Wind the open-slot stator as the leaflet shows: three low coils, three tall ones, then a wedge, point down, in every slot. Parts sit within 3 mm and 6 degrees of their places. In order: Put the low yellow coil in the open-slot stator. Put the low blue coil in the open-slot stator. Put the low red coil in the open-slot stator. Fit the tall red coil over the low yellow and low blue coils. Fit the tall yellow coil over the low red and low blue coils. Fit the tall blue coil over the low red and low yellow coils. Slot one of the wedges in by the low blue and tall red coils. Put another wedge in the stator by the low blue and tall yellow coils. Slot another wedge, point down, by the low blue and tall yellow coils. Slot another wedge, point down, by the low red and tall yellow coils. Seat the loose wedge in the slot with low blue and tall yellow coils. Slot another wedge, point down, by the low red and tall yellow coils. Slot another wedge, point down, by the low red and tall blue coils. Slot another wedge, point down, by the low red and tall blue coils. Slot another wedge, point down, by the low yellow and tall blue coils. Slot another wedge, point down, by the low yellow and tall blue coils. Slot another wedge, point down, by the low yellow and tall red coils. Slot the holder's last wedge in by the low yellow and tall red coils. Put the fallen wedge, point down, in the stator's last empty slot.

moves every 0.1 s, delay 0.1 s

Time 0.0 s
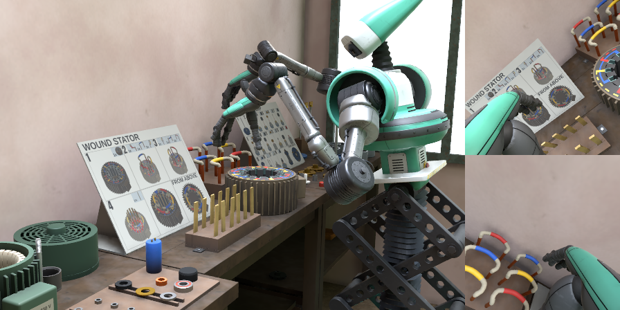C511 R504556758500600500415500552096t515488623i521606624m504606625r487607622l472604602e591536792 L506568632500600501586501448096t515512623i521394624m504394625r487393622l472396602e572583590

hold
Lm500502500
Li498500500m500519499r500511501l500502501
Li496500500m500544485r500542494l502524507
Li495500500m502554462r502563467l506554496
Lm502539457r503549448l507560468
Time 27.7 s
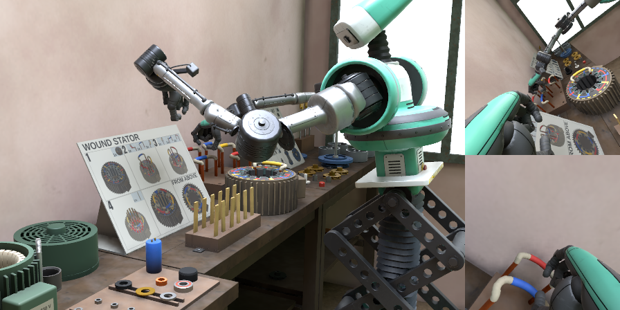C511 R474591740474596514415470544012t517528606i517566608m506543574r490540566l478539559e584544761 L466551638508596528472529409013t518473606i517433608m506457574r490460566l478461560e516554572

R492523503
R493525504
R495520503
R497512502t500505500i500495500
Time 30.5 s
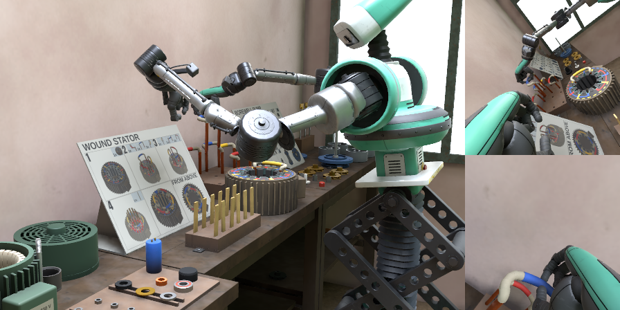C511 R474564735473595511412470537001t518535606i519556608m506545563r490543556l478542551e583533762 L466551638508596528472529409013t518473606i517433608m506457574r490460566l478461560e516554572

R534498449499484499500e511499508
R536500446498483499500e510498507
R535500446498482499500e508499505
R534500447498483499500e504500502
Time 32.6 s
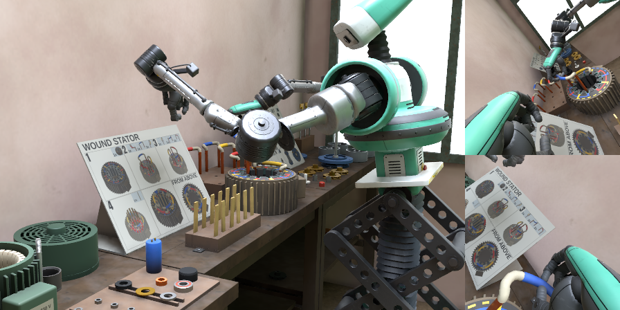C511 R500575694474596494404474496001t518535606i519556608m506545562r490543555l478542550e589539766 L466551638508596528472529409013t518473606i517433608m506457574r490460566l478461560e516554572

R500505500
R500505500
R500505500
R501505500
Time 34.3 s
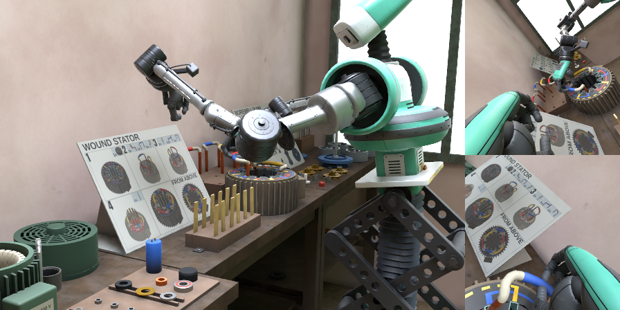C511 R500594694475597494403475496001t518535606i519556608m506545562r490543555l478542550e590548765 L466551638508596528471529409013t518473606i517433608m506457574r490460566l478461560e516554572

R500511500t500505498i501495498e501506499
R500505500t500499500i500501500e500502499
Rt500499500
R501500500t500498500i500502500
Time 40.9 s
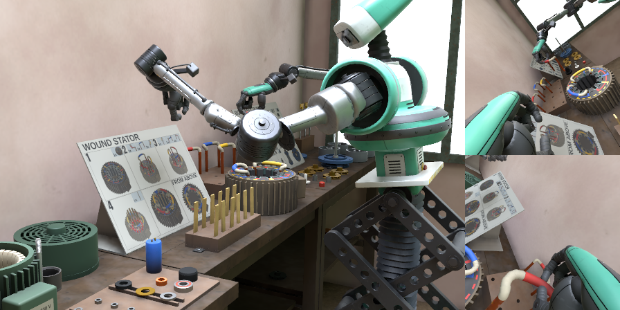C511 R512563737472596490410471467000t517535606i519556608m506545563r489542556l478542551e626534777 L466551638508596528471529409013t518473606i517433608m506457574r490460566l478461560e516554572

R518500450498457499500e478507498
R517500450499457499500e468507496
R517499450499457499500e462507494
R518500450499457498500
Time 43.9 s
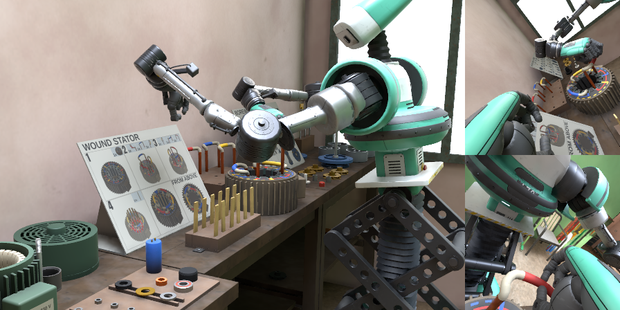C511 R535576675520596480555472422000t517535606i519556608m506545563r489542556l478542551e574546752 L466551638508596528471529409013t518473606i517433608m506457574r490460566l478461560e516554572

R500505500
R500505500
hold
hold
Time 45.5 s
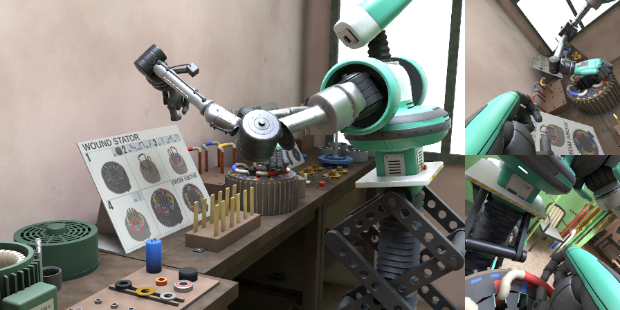C511 R535600675520596481555473421001t517534607i518556609m506545563r489542556l478542551e575555750 L466551638508596528471529409013t518473606i517433608m506457574r490460566l478461560e516554572

Rt500498500i500502500
Rt500498500i500502500
Rt500494500i499507499m500500502r500499501l500499501
Rt500494499i499508499m500499506r501497503l500500503
Rt500497500m500498507r500498506l500499504
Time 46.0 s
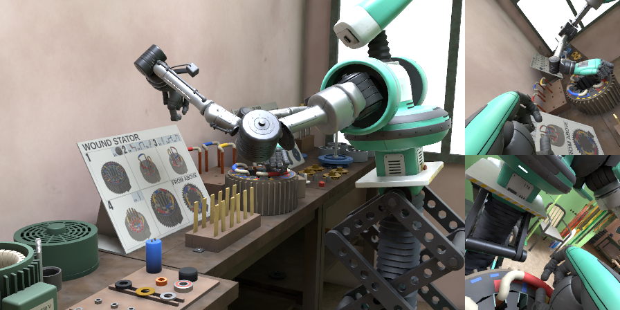C511 R535600675520596481555473421007t517531607i518560608m506545564r490542556l478542551e575555750 L466551638508596528472529409013t518473606i517433608m506457574r490460566l478461560e516554572

R501499500m500499507l501498506
R501494500m500500505r500500503
R500485501r500500502l500500502
R500471501r500500502l500500502
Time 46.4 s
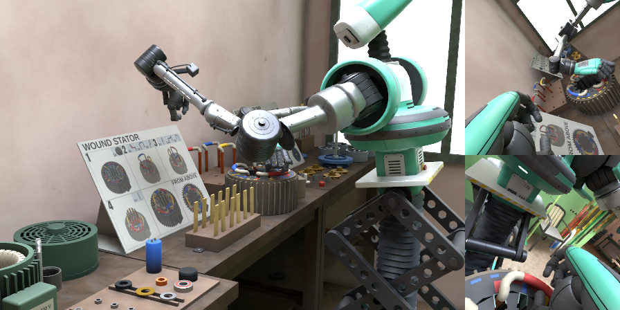C511 R535599675520596481555473421012t517527607i517566608m506543572r490540562l478540557e575555750 L466551638508596528471529409013t518473606i517433608m506457574r490460566l478461560e516554572

R499462502499500502500m500500501r500500502
R495466506497502506500r500500502e504485510
R489477513494503512500r500500502l501499501
R482488522492505521500
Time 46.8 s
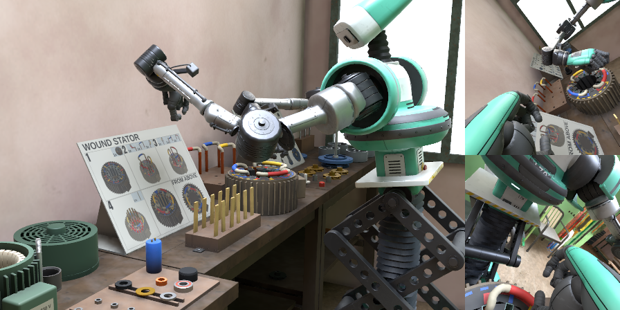C511 R534586676516596479556474421012t518528607i517567608m506543574r490540565l478540559e576550752 L466551638508596528471529409013t518473606i517433608m506457574r490460566l478461560e516554572

R475494530491506530500
R471495534494506535500e535501527
R469496535498506537500e534499524
R468496534504506537500
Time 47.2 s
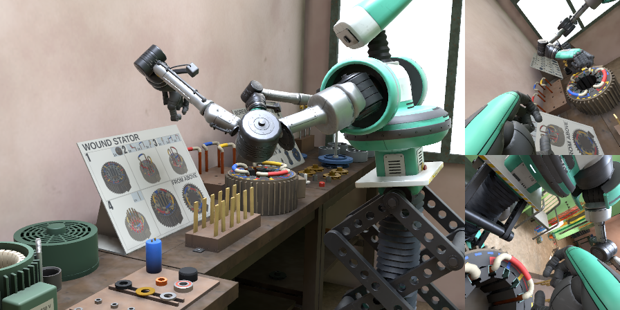C511 R523583687477592469557487419012t517528607i517567608m506543574r490540566l479539560e587550762 L466551638508596528472529409013t518473606i517433608m506457574r490460566l478461560e516554572

R467496534509505536500
R467496533514504533500
R466497533518503530500
R465497533522503527500e505490504
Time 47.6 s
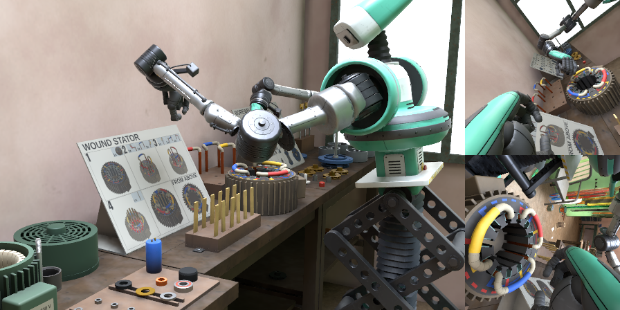C511 R508580701433572481549524416012t517528607i517567608m506543574r490540566l479539560e597549768 L466551638508596528471529409013t518473606i517433608m506457574r490460566l478461560e516554572

R464497533525503524500e499488502
R464496532528502519500
R464497532530501514500
R463495534531501509500
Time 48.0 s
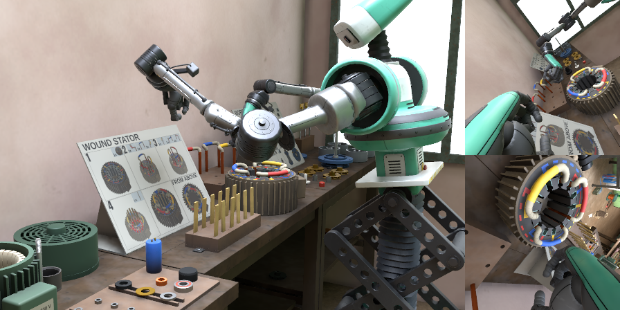C511 R492578716412547503532565431012t517528607i517567608m506543574r490540566l479539560e597545769 L466551638508596528472529409013t518473606i517433608m506457574r490460566l478461560e516554572

R463495534531501505500
R463495533530500500500
R464497531528499496500
R470504527523500494500
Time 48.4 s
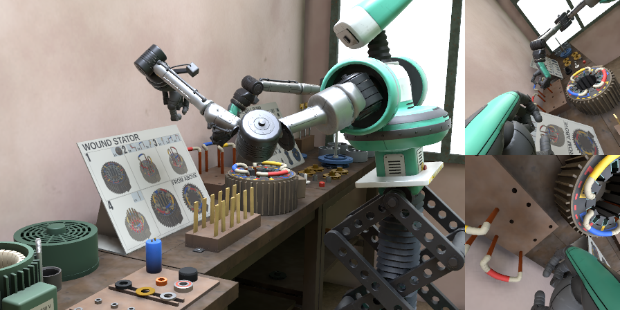C511 R476576730408534520525590465012t517528607i517567608m506543574r490540566l479539560e586540764 L466551638508596528471529409013t518473606i517433608m506457574r490460566l478461560e516554572

R477514521517500494500
R487528512510500496500e486503487
R494537505505500498500e493509492
R499533502
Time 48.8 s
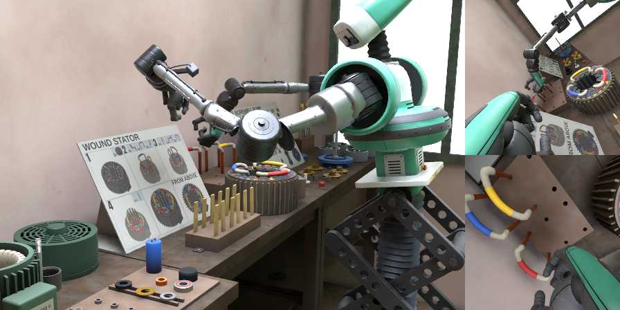C511 R466581739410534527532594489012t517528607i517567608m506543574r490540566l479539560e577538756 L466551638508596528471529409013t518473606i517433608m506457574r490460566l478461560e516554572

R501520500
R501508500
R501503499
hold
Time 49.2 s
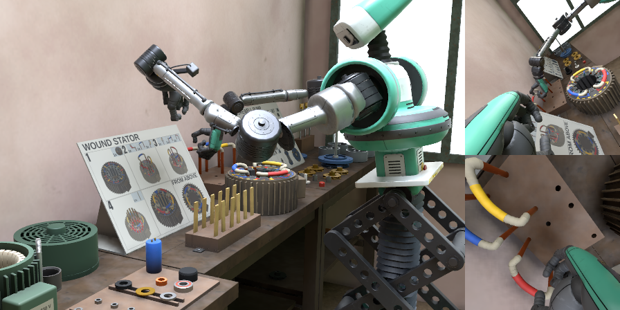C511 R466590740410534528532594490012t517528607i517567608m506543574r490540566l479539560e576542755 L466551638508596528471529409013t518473606i517433608m506457574r490460566l478461560e516554572

hold
R495502502
R490503504
R481507506
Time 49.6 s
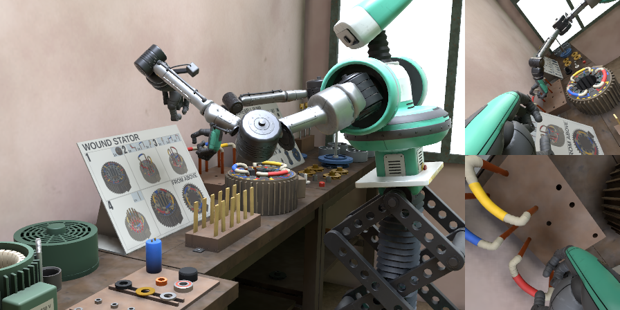C511 R465591740410534528533594490012t517528607i517567608m506543574r490540566l479539560e576542755 L466551638508596528471529409013t518473606i517433608m506457574r490460566l478461560e516554572

R476509507
R479508506
R486504504t500503499i500497500
R493501502t500505499i500495500
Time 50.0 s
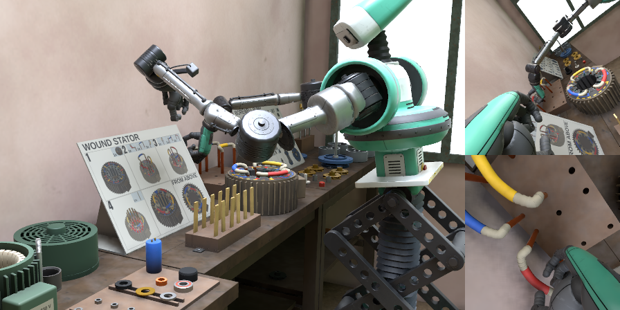C511 R456594743410534528533594490012t517528607i517566608m506543574r490540566l479539560e570544748 L466551638508596528472529409013t518473606i517433608m506457574r490460566l478461560e516554572

R498500501
R498500501t500503500i501495500
Ri501495500
Rt500501500i501495500
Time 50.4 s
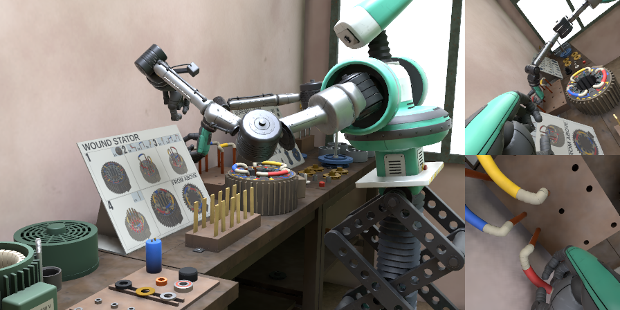C511 R455595744410534528533594490004t517533606i518560608m506543574r490540566l479539560e569544746 L466551638508596528471529409013t518473606i517433608m506457574r490460566l478461560e516554572

Rt500497500i500495500
Rt500499500i500499500
Rt501506497i501494496m500500499r500501499l500501498
Rt502515493i503488492m500500497r500500497l501500497
Rt502518490i503484489r500500497l501500497
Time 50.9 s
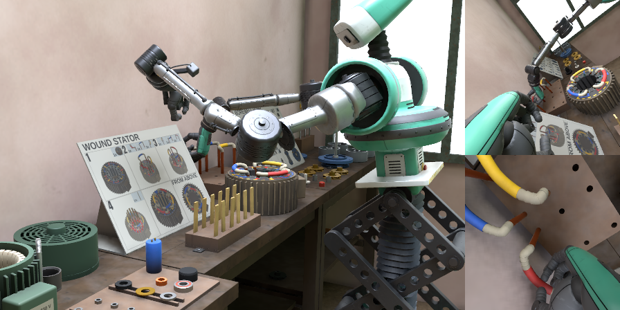C511 R455595744410534528533594490001t518534605i519556607m507543573r490540565l479539559e569544746 L466551638508596528471529409013t518473606i517433608m506457574r490460566l478461560e516554572

Rm500500497r500500497l501500497
Rt502518490i504483489m500500497r500500497
R499498499m500500497l500500498
R499495499m500500497r500500497l500500498
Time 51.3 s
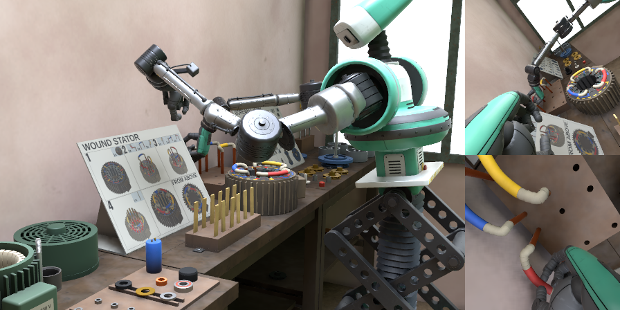C511 R455595744410534527533594490000t518535606i519556608m507543569r490540562l479539556e569544746 L466551638508596528471529409013t518473606i517433608m506457574r490460566l478461560e516554572

R499488499m500500497l500501498
R499470499
R499454500i504482487m500500497r500501497l500501498
R500441499
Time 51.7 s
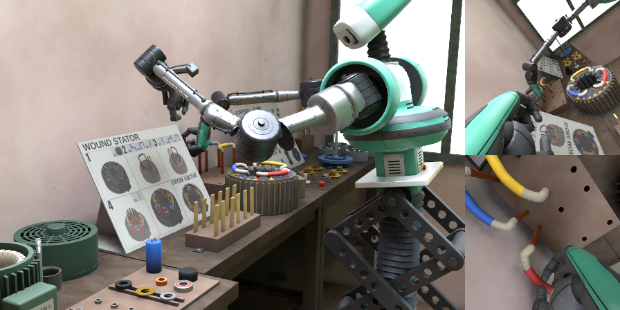C511 R455588743410534528533594490000t518535606i518556608m507543566r490540559l478540553e569542747 L466551638508596528472529409013t518473606i517433608m506457574r490460566l478461560e516554572

R501437499e499470501
R502437499m500501499r500501498l500501499
R504442498500501500500
R514458491500504499500
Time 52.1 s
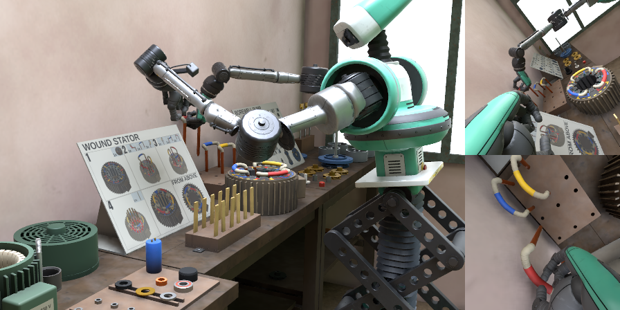C511 R455563743410534528532594490000t518535606i519556608m507544564r490542557l478541552e569531747 L466551638508596528472529409013t518473606i517433608m506457574r490460566l478461560e516554572

R525473483500507498500
R537487474500511498500
R546494468500514498500e511490511
R552499464500515498500e509491509
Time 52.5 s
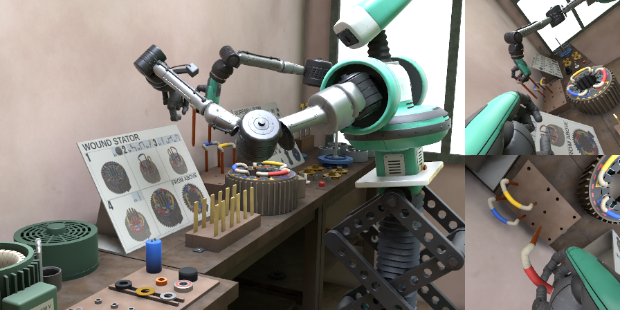C511 R467553735415536538533593486000t518535606i519556608m507544563r490542556l478542551e572525750 L466551638508596528472529409013t518473606i517433608m506457574r490460566l478461560e516554572

R554499463500516497500e505492504
R554501462499516497500e501494500
R553499463499516497500
R552500465499516497500
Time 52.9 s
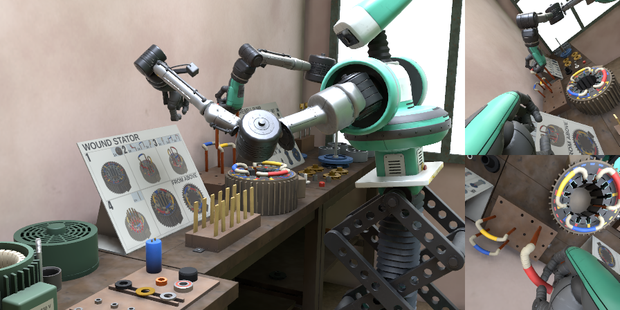C511 R489553721425538554532592478000t518535606i519556608m507544563r490542556l478542551e575522753 L466551638508596528471529409013t518473606i517433608m506457574r490460566l478461560e516554572

R547501467499514497500e496484491
R536507474499511498500e498479491
R524513483499508498500e499483493
R513519492499505499500e498496496
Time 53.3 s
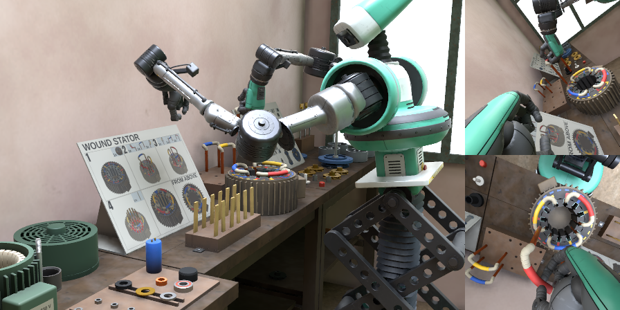C511 R507555710437541566530591472000t518535606i519556608m507544563r490542556l478542551e574517750 L466551638508596528471529409013t518473606i517433608m506457574r490460566l478461560e516554572

R505520497
R501513500
hold
hold
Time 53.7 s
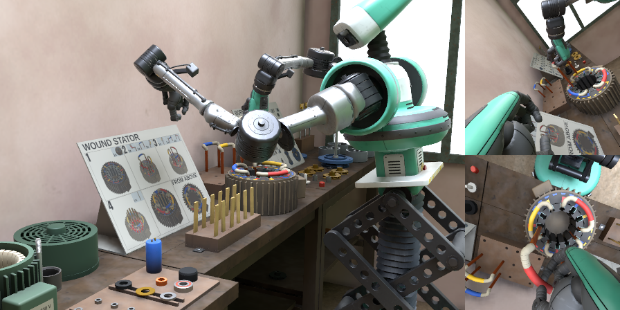C511 R509561708439541568529591471000t518535606i519556608m507544563r490542556l478542551e573517749 L466551638508596528472529409013t518473606i517433608m506457574r490460566l478461560e516554572

R501499499500500499500
hold
R500500500
R501502501501500501500
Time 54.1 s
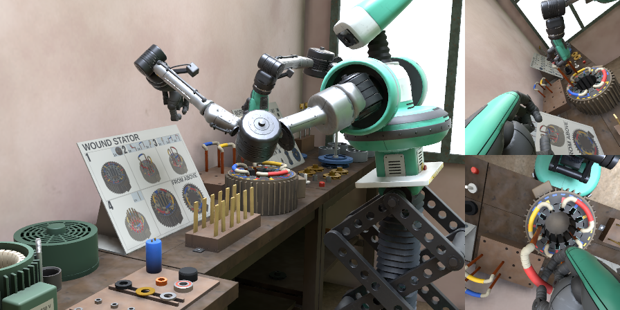C511 R509561708439542568530591471000t518535606i519556608m507544563r490542556l478542551e573517749 L466551638508596528471529409013t518473606i517433608m506457574r490460566l478461560e516554572

R501504501502499502500
R501505501502499502500
R501506501502499502500
R501506501
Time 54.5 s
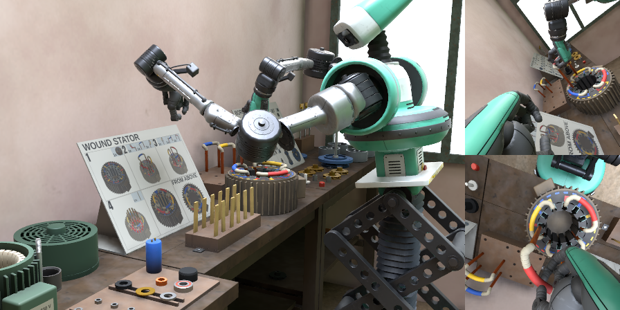C511 R509563709438539568528592473000t518535606i519556608m507544563r490542556l478542551e573517749 L466551638508596528471529409013t518473606i517433608m506457574r490460566l478461560e516554572

R501505500
R500505500
R500505500
R501506500
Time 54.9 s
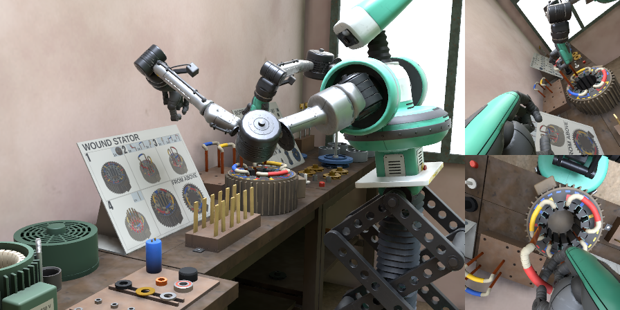C511 R509565709437537568527593474000t518535606i519556608m507544563r490542556l478542551e573518750 L466551638508596528472529409013t518473606i517433608m506457574r490460566l478461560e516554572

R501505500
R501505500
R500505500
R500505499
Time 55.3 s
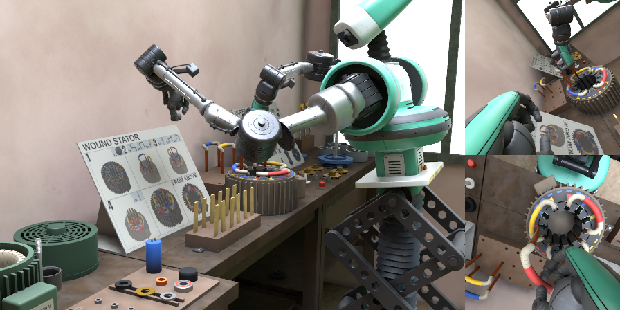C511 R509568709437537568527593474000t518535606i519556608m507544563r490542556l478542551e573519750 L466551638508596528471529409013t518473606i517433608m506457574r490460566l478461560e516554572

R500505499
R501505500
R501505500
R501504500
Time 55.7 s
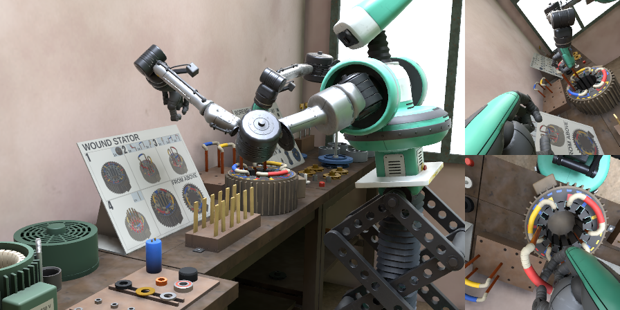C511 R509570709437537568527593474000t518535606i519556608m507544563r490542556l478542551e572520750 L466551638508596528471529409013t518473606i517433608m506457574r490460566l478461560e516554572

hold
hold
hold
R500504500
R500510500
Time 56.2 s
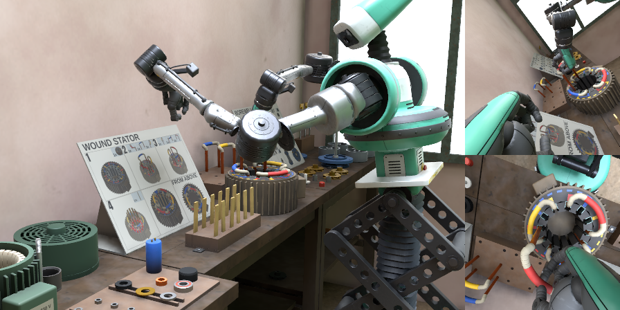C511 R509571709437537568527593474000t518535606i519556608m507544563r490542556l478542551e572521750 L466551638508596528471529409013t518473606i517433608m506457574r490460566l478461560e516554572

R500520500
R501528500
R501534500
R501533500e497513498
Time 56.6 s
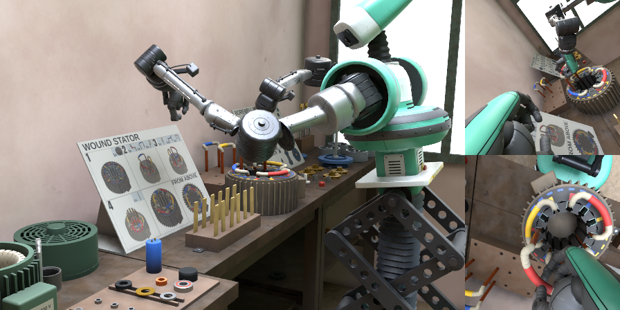C511 R509579709437537568527593474000t518535606i519556608m507544563r490542556l478542551e572525750 L466551638508596528471529409013t518473606i517433608m506457574r490460566l478461560e516554572

R500527500t501516491i504482486m500501499r500501500e497510497
R500519500t501513493i503485490e498507498
R501511500t500504498i501495497m500499500
R501504499t500499500i500501500m500499501r500499500
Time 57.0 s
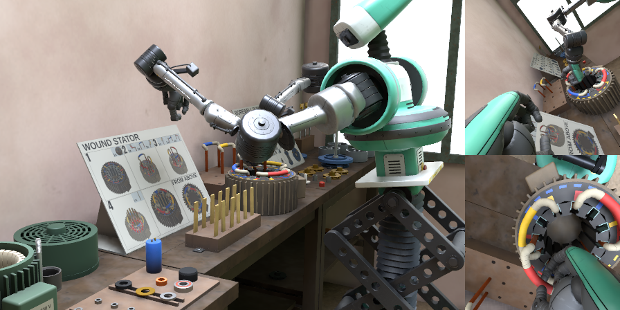C511 R509591709437537568527593475001t518535606i519556608m507545563r490543556l478542551e570529749 L466551638508596528471529409013t518473606i517433608m506457574r490460566l478461560e516554572

Rt500499500
Rt500498500i500501499
Rt500497500i500501499
Rt500494500i499506499m500500502r500500501l500499501
